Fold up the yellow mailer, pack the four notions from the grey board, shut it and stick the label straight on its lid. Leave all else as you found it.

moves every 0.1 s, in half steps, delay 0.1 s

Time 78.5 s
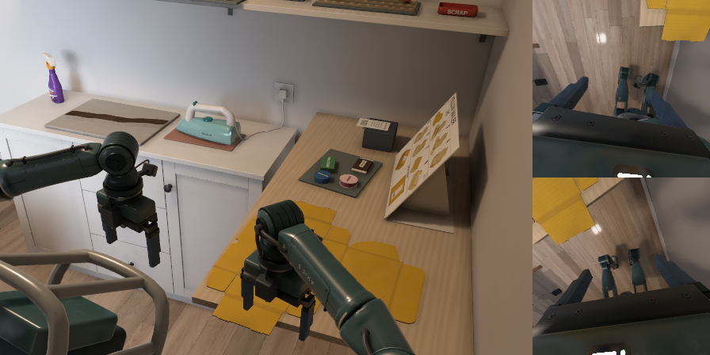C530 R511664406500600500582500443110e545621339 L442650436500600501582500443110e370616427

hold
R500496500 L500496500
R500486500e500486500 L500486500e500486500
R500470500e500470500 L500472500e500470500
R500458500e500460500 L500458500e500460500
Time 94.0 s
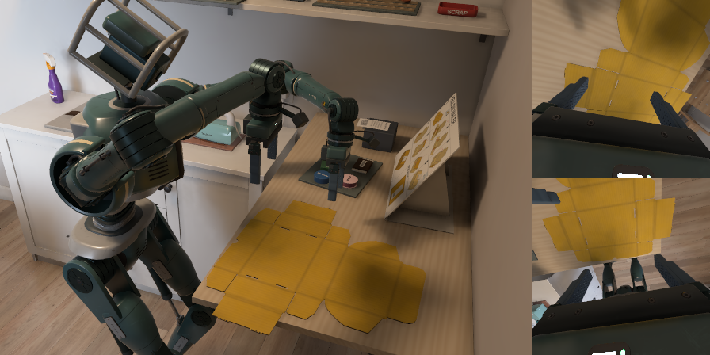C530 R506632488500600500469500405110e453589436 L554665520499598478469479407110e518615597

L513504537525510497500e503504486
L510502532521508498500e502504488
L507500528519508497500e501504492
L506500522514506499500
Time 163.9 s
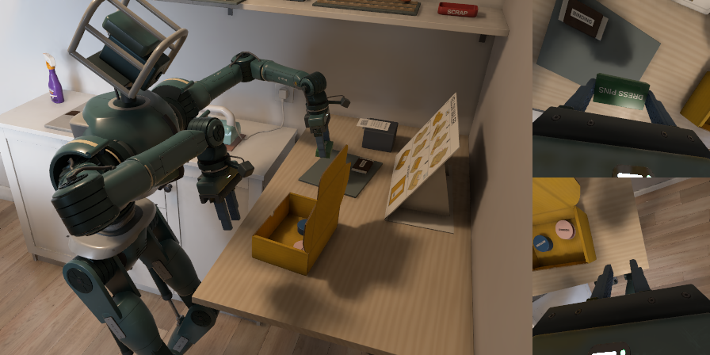C530 R489656469524597490462500407031e434607412 L555671590525597494474500404083e491624649

L463502406500508502500e536474462
L461502403498508502500e537470456
L461502403498506500500
L461504403500506500500
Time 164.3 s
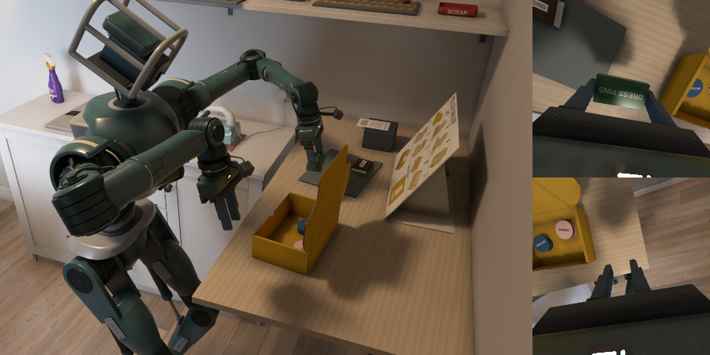C530 R489656470524597490462500407031e434607412 L547672569524597492469500405083e499619640

L463502404500506500500
L463502404498506500500
L461502403498508500500e536476425
L463502406500508500500e532474418
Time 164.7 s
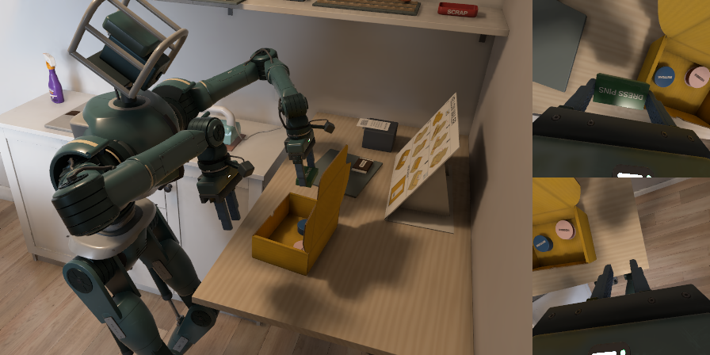C530 R489656470524597490462500407031e434607412 L538673548524597491465500406083e508614626

L463502406500506500500e528480414
L463502406500506500500e524486413
L461502403500506502500e521488408
L463502406498506502500e515490409
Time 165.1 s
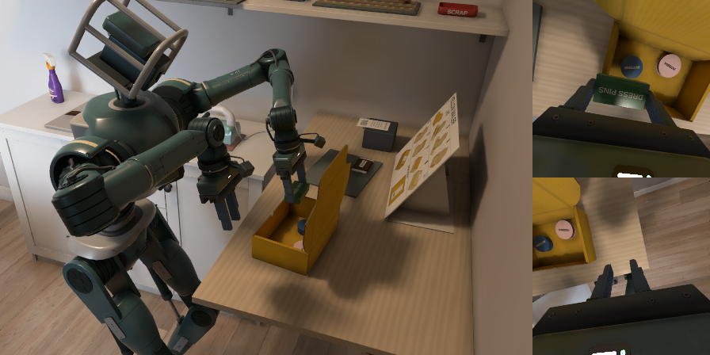C530 R489656470524597490462500407031e434607412 L529673528524597490460501408083e514609607

L466502412498506500500
L470502423498506500500
L477502447500504500500
L487500471500502500500
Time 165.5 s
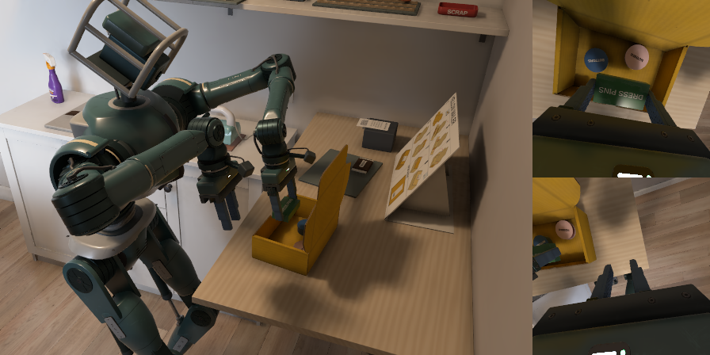C530 R489656469524597490462500407031e434606412 L522674509523597489456500410083e516608588

L496500489
hold
hold
hold
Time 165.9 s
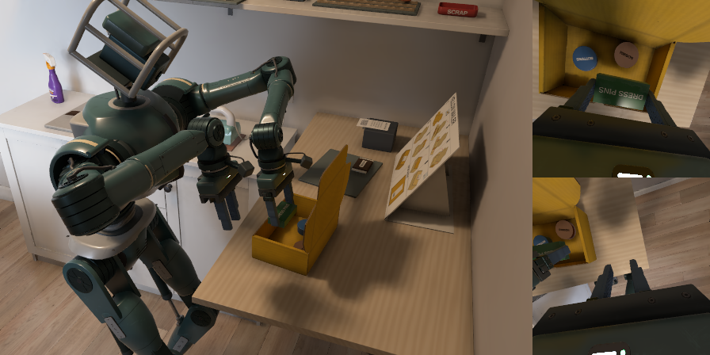C530 R489656470524597490462500407031e434607412 L520674505523597489455500411083e516608584

L500538498
L501576496
L500590498
L498580500
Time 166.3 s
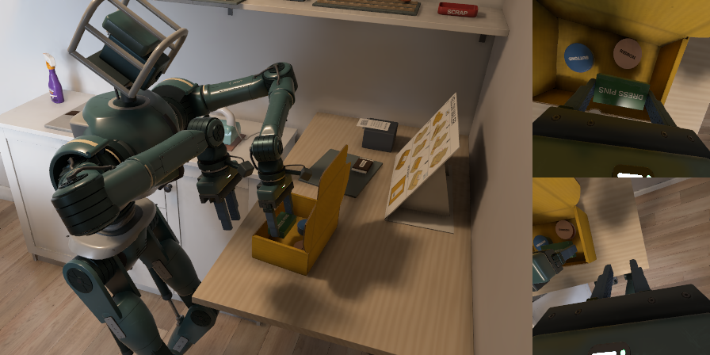C530 R489656469524597490462500407031e434607412 L520684504523597489455500411083e517612583

L498560500
L498538500500500500511
L500518500
hold
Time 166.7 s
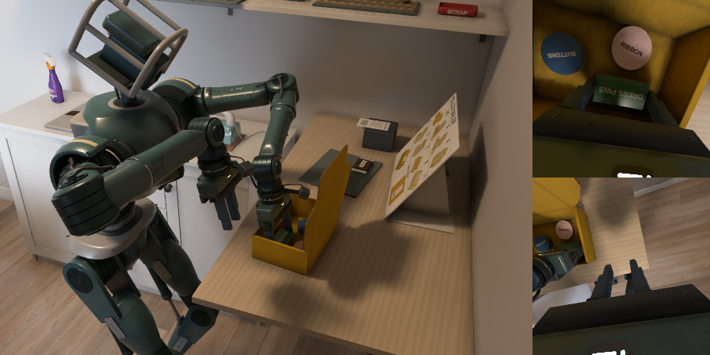C530 R489656469524597490462500407031e434607412 L520696504523597489455500411093e519619580

hold
L500494500
L500468502e495476507
L499438504
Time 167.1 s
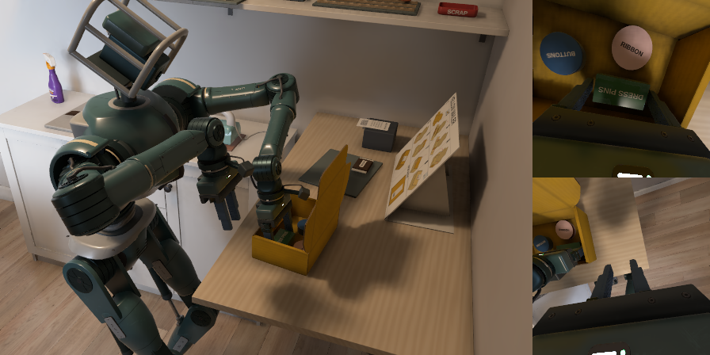C530 R489656469524597490462500407031e434607412 L520695504522597489455500411094e519619580

L501414506
L507408516500498500500
L525436539500486500500
L545468561500470500500
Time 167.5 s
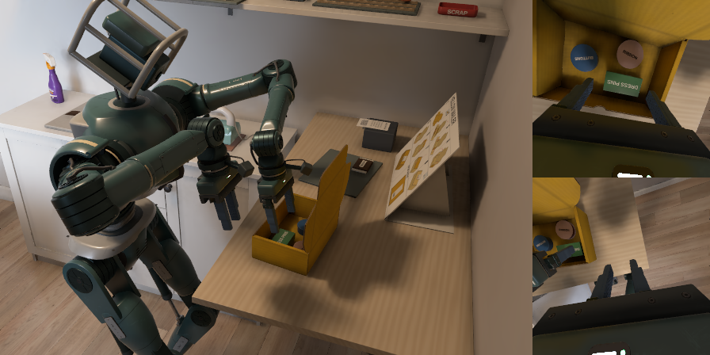C530 R489656469524597490462500407031e434607412 L521677507523597489457500410094e517610585

L557490576500462500500
L562498583500462500500e493498562
L563502585502464500500e491498561
L563500585502464500500
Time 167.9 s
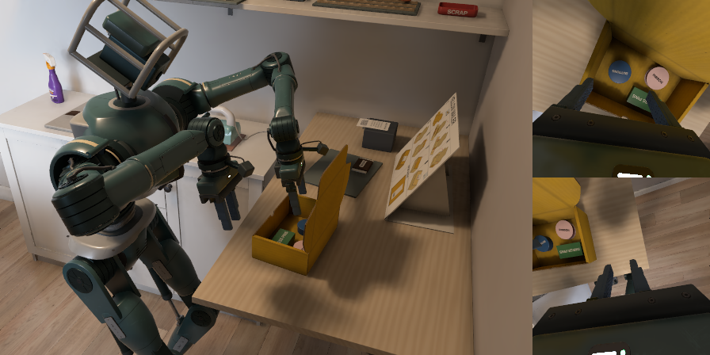C530 R489656470524597490462500407031e434607412 L534675524525597495483499401094e516609598

L562500583502462498500
L563500585500462498500
L562500583500464500500
L564502583502462500500
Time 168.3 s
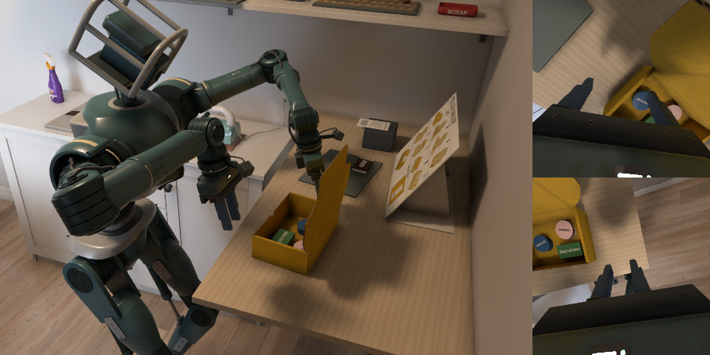C530 R489656469524597490462500407031e434607412 L547675542526597502511500401094e514610610

L564502583502462500500e488504532
L563500585500462498483
L559500586500462498500
L557504588502464500500
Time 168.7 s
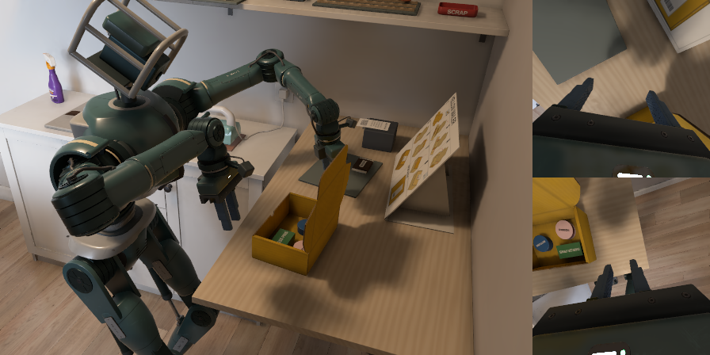C530 R489656469524597490462500407031e434607412 L561675560524597510538500408089e511612618

L557506588502464500500
L555506588500464498500
L552508589500462498500
L550510591500462500500e499508506
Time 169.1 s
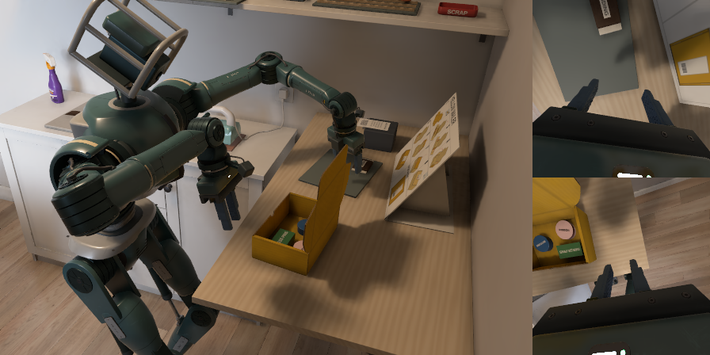C530 R489656469524597490462500407031e434607412 L574676579520597516562500422077e510616623

L550508589502464500500
L552506589502464498500
L548508582500466498500
L540506571500470498500
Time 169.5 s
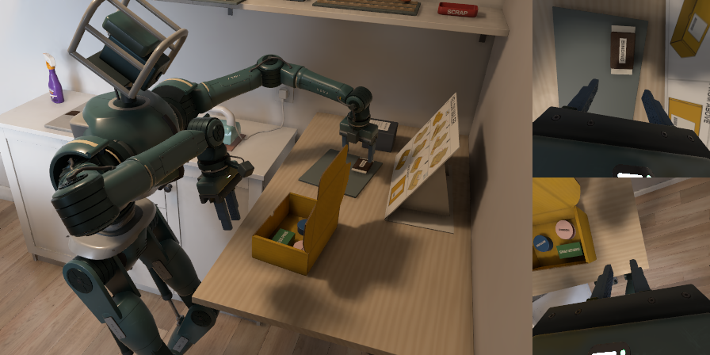C530 R489656469524597490462500407031e434607412 L585678599514597521582500442077e511618623

L528502548500480500500
L516502525500490500500
L508502510
hold
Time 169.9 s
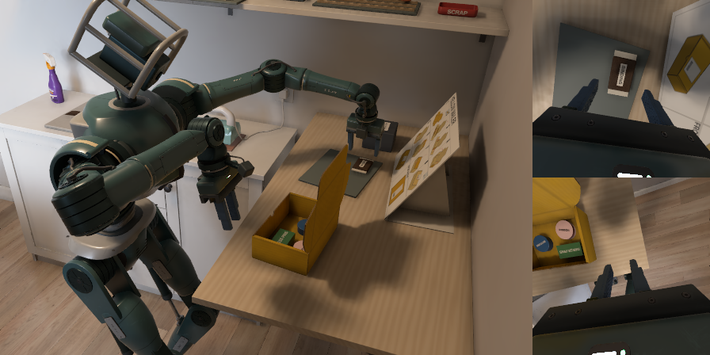C530 R489656469524597490462500407031e434607412 L590679608511597522588500453077e513621620

hold
hold
L507540516500498500500
L514576531500498500487
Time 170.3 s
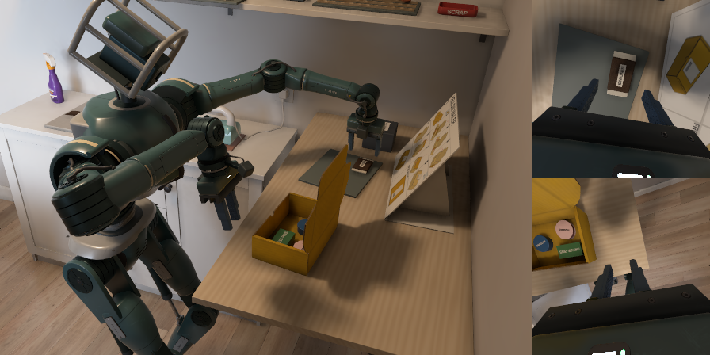C530 R489656469524597490462500407031e434607412 L591680608512597522588500453077e513621619

L511578527
L506554511
L500528502
L500508500
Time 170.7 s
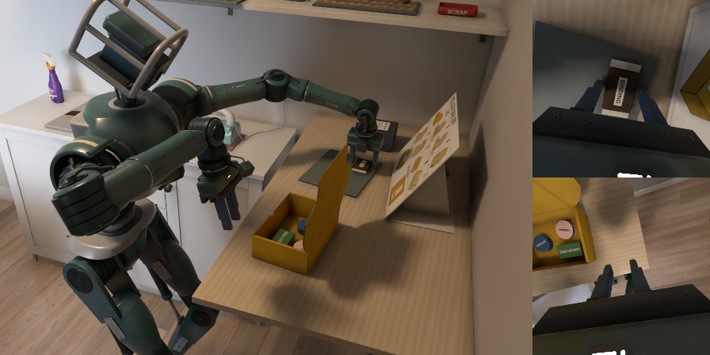C530 R489656470524597490462500407031e434607412 L593694612511597523589500454064e515629618

hold
L500500500502500500485
hold
hold
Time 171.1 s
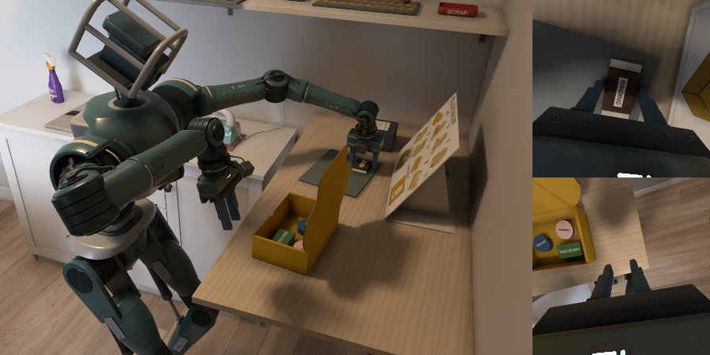C530 R489656470524597490462500407031e434607412 L593695612511597523589501454059e515629618

hold
L500494500
L500464498
L497434493498500500495
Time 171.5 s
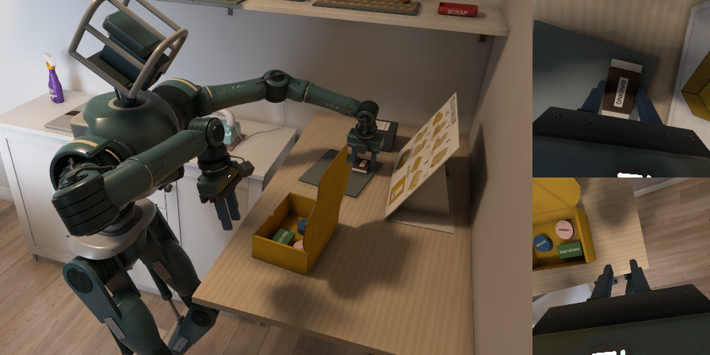C530 R489656470524597490462500407031e434607412 L593694612511597523589501454052e515629618

L486424479498508500500
L471434460500518500500e479456525
L458456441500526500500e476460528
L449478427500532500500
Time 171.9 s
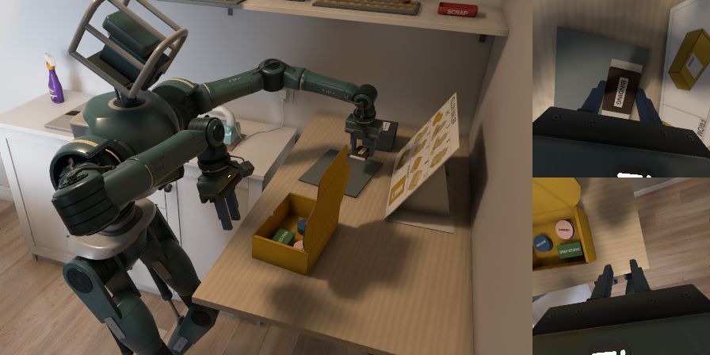C530 R489656470524597490462500407031e434607412 L589679606514597522584500446052e512621622

L446488421500536500500
L442492418500536502500
L443492416500536502500
L441492416500536502500
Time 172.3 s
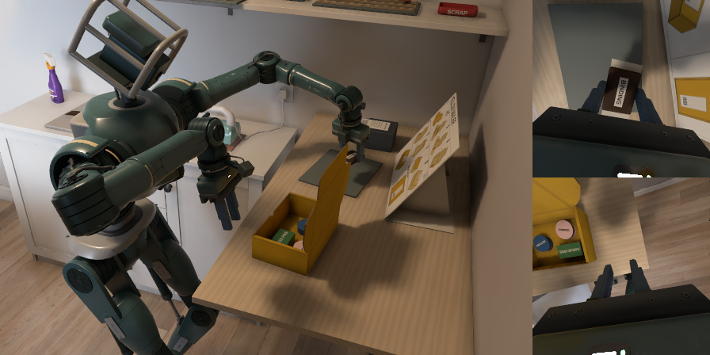C530 R489656470524597490462500407031e434607412 L576676589519596518567500426052e508617627

L443492416500536502500
L444492416498536502500e502484488
L445494412498536502500
L448496411500536500500
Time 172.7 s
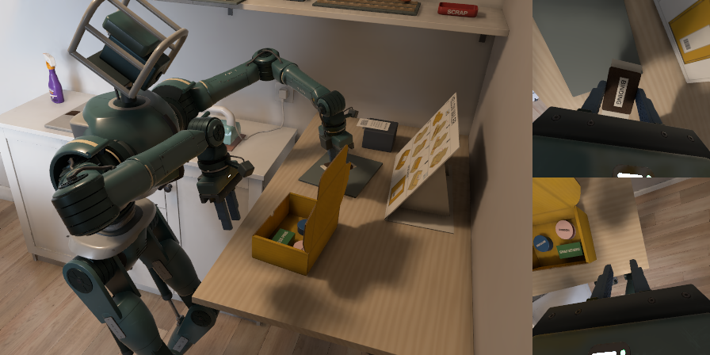C530 R489656470524597490462500407031e434607412 L563674571523597512544500410052e508614626

L452498410500536500500
L452500408498536502500
L453500406498534502500e517486452
L455500404500534500500
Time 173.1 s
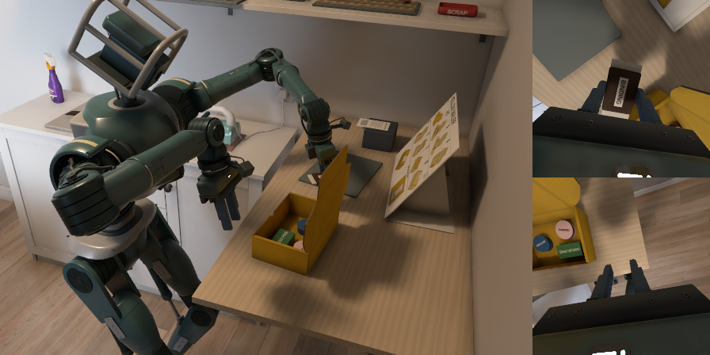C530 R489656470524597490462500407031e434607412 L552674551525597505519500402052e511612619

L455500406500536500500
L455500406500536502500
L456500408498534500500
L455500406498534500500e511494433
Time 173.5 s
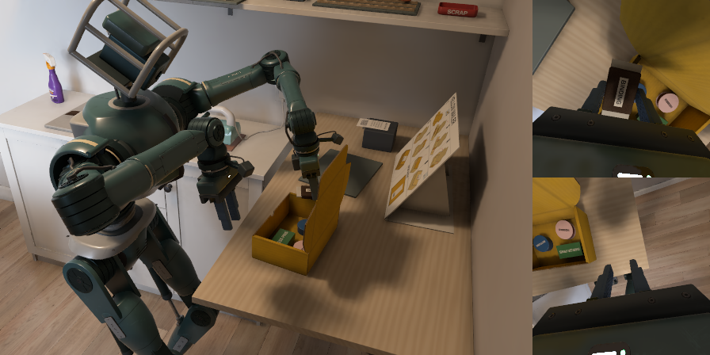C530 R489656470524597490462500407031e434606412 L542674530525597499492501400052e515610606

L455500406498536500500e507494430
L457498406498534500500e505496428
L457500413500532502500
L463500426500528502500
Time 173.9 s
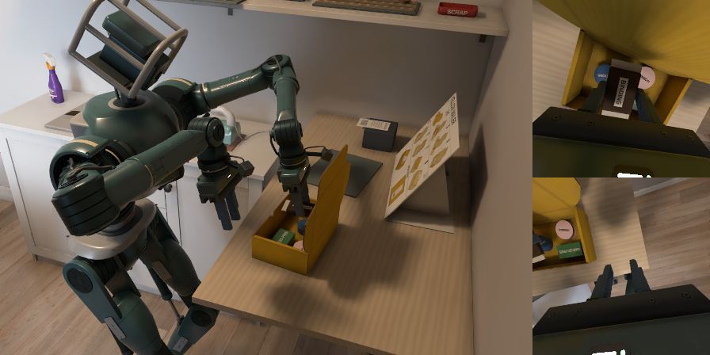C530 R489656470524597490462500407031e434607412 L532674510524597492467500406052e516609591

L475500449498520500500
L485500471498510500500
L494500489500504500500
hold
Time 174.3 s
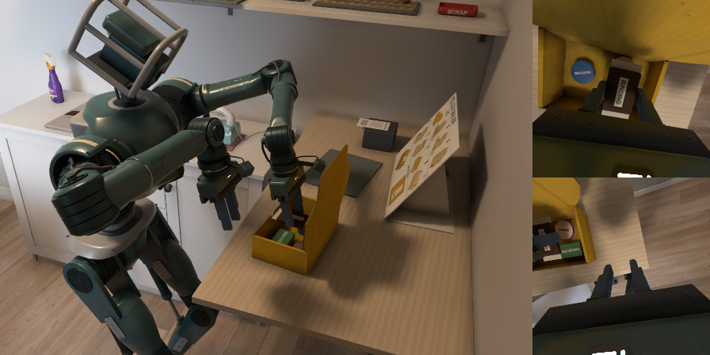C530 R489656470524597490462500407031e434606412 L527674501523597488455500411052e516609581

hold
L500532498
L499562496500502500500
L496570497
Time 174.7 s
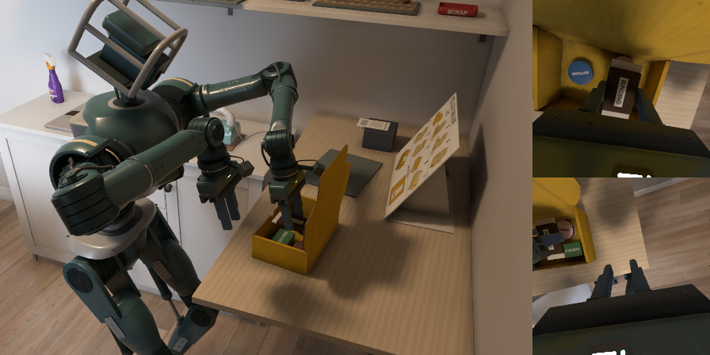C530 R489656470524597490462500407031e434606412 L527679500523597489455500411052e517611580

L498558500
L500544502
L500530502500500500511
L500514500
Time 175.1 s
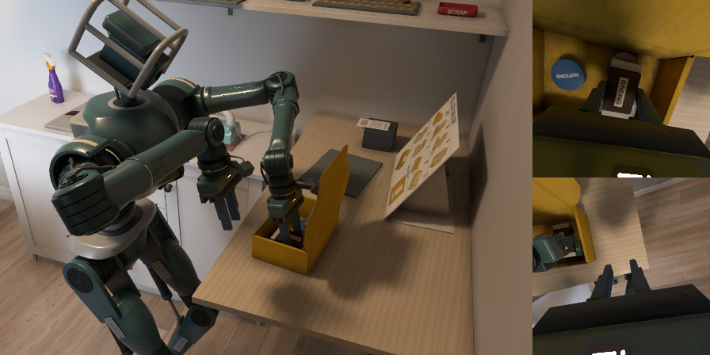C530 R489656470524597490462500407031e434606412 L527690500522597489454500411052e519617579

hold
L500500500
L500498500
L496482501
L493460505e493472507
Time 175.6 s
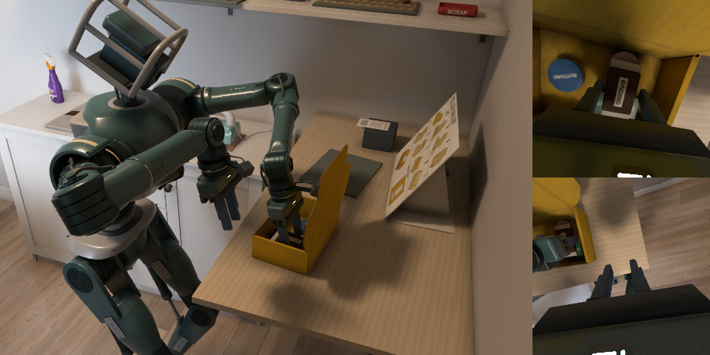C530 R489656470524597490462500407031e434606412 L527691500522597489454500411063e519618578

L489438506
L486428508
L486428508
L487438506
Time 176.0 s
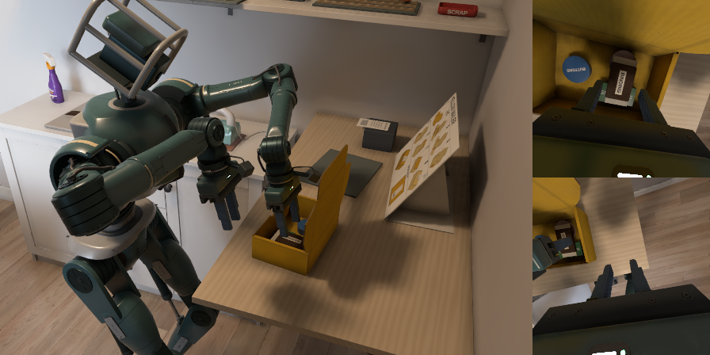C530 R489656469524597490462500407031e434607412 L524679501523597488454500411063e517611581

L491456504500500500500
L496476501
hold
L500498500
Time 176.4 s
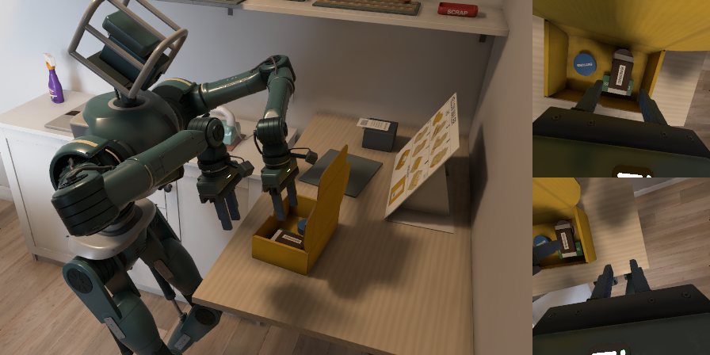C530 R489656470524597490462500407031e434607412 L522669502523597488454500411063e515606583

hold
hold
hold
B496505495
B489513487
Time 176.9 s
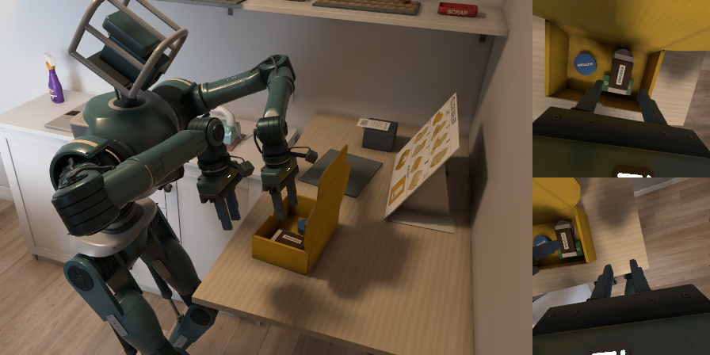C530 R489656469524597490462500407031e434607412 L522669502523597488454500411063e515606583

B482521478
B478527472
B476530469
B477529471
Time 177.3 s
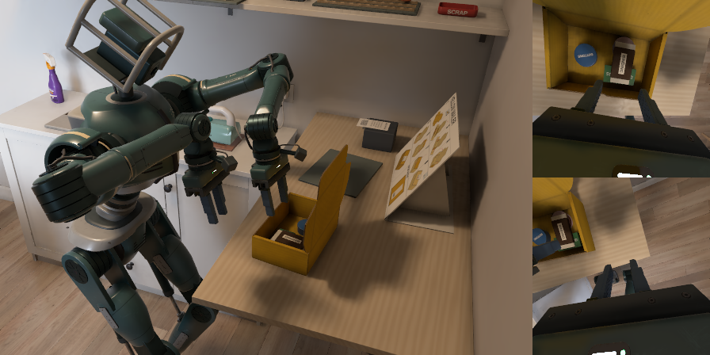C530 R479656476524597489456500410031e423607421 L515669506522597487448500415063e514606586

B480524475
B486517482
B493509491
hold
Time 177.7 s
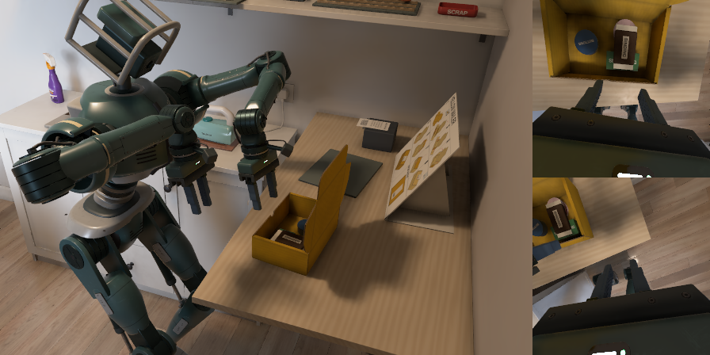C530 R471656484523596487450500414031e409607434 L508669512521597485442500418063e513606592

hold
hold
hold
hold
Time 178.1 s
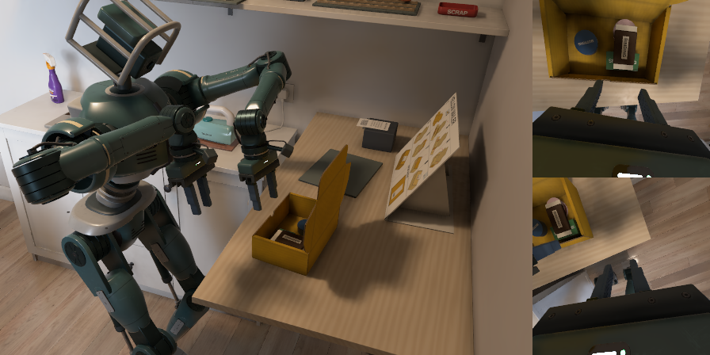C530 R471656483523597487450500413031e409607434 L509669511521597485442500418063e513606592

hold
R518492493508514501500 L519486516499486506467
R535482486513528505500 L536474533497470514500
R544480484517534505500 L545468541495464517500
R544480484517534505500 L546468539495466515500
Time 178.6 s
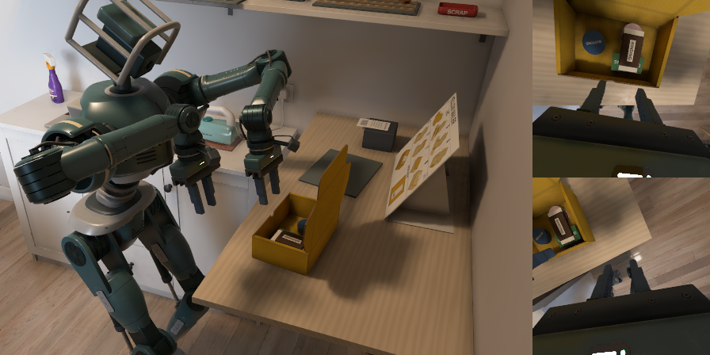C530 R475655482520597490441504419031e410607435 L512666515518597487452497413049e513606596

R542480483517534505500 L544468537497466516500
R542480483517532505500 L544468537497466516500
R544480484515532505500 L544470539497466516500
R544480484515534505500 L544470539495464515500
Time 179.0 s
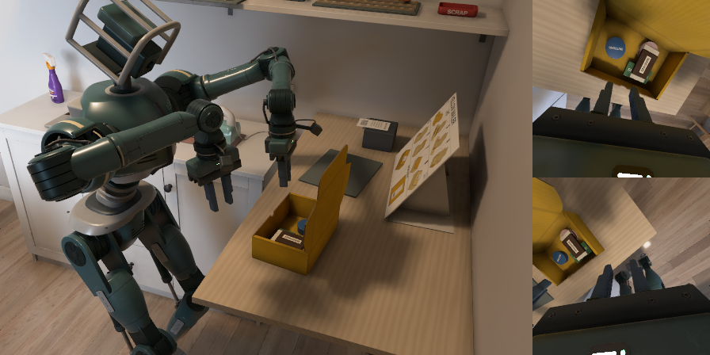C530 R484650478514599499423510438031e415606436 L522659523509599487477489403030e514607605

R541480485515534505500e520492512 L544470539495464515500
R541480485518532503500e520492512 L544468539497466516500
R544480484518532503500 L544468539497466516500
R542482483517534505500 L544470539497466516500
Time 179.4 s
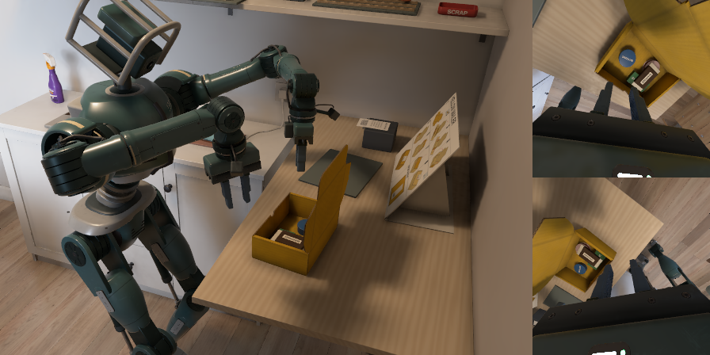C530 R494646475511599508409514461031e420605439 L532652532501599485505485401030e514607612

R542480483515534505500 L544470539497466516500e494494521
R544478484515532505500 L544468537495466515500
R542480483515532505500 L544468539495466515500
R542484483518534503500 L544470539497466516500
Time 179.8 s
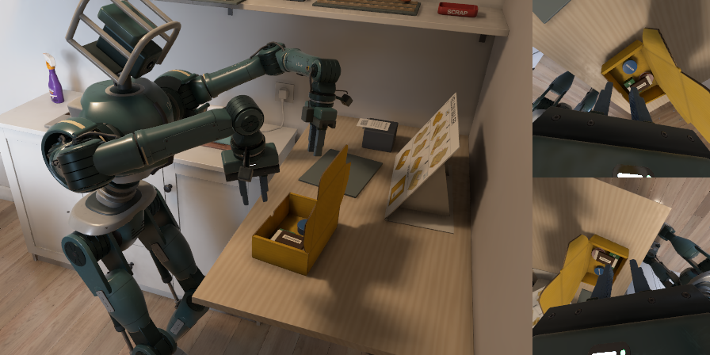C530 R503641471510598518402513486031e426605442 L542645540493598481532484407030e514606617

R544488484518534503500 L544472535497464516500
R546492482515532505500 L545474531497464516500
R546498482515532505500 L543482518497466516500
R546504482517534505500 L542492504495466515500
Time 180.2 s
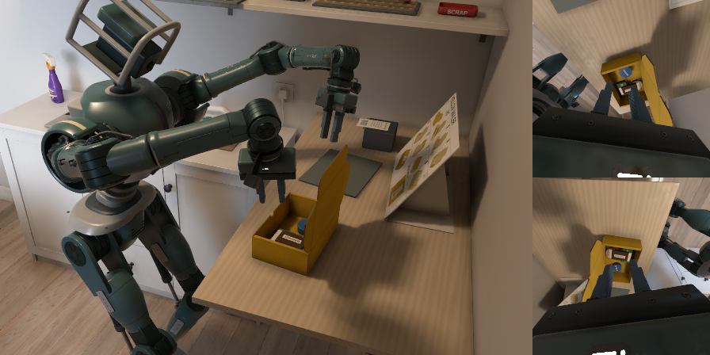C530 R512638467513595527401509513031e433606445 L551639547487596475557487419030e514607617

R546506482518534503500 L541500489495466515500
R545514486516532503500 L540504481497466516500
R541532498512526502500 L537508478497466516500
R537548507507518503500 L533512476497466514500
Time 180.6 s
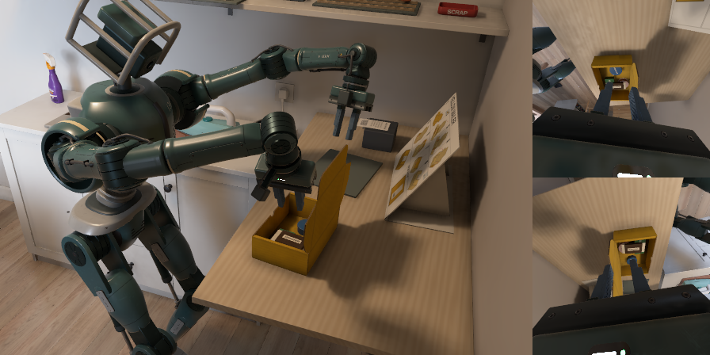C530 R522640464517592536407503538031e440609449 L560638546482593468577493437030e515608610

R523534508504508501500 L525528474498474510500
R507512503 L515540472497484506500
L506534479497492504500
R498500500500500500500 L502518488500496502500
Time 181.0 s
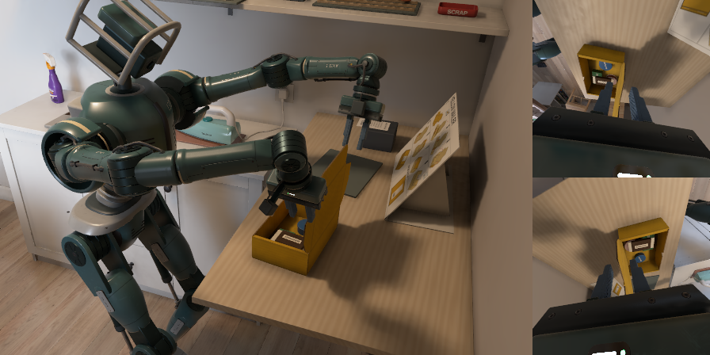C530 R527647465519591538411500545031e443613450 L566644541481591463588499453030e516612602

hold
hold
L500500500
hold
R502502500 L498504498
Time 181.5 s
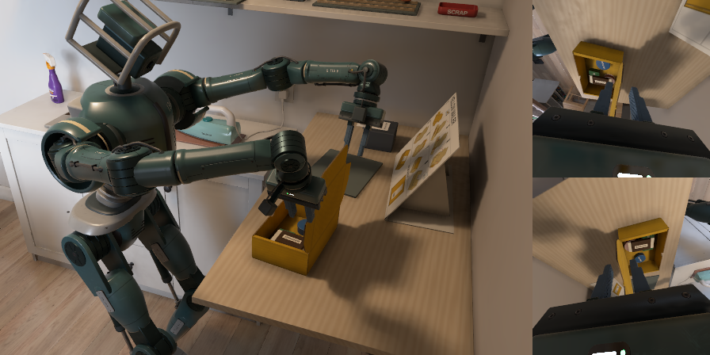C530 R527647465519591538411500545031e443613450 L566646539481591463589500454030e517614601

R507518507 L494520491500498500500
R513538517 L490538486500498502500
R516548521500498502500e513512508 L489546482
R515544519502498502500 L489544482502500502500
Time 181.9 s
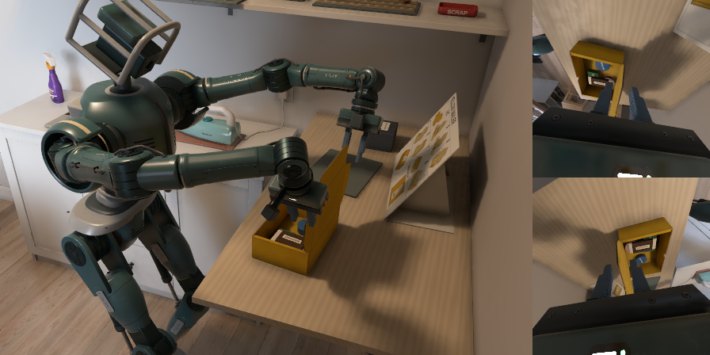C530 R529652467519591538411500545031e444614450 L565652537481591462589501455030e517615603

R508526510 L492528488
hold
R500500500
R500500502500500500470 L500498502500500500470
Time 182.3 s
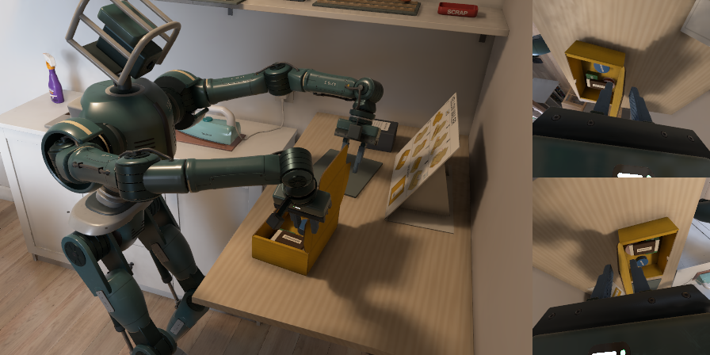C530 R531657469518590539410499545031e446616451 L563656534480591463589502455030e518618603

hold
R500500500
hold
hold
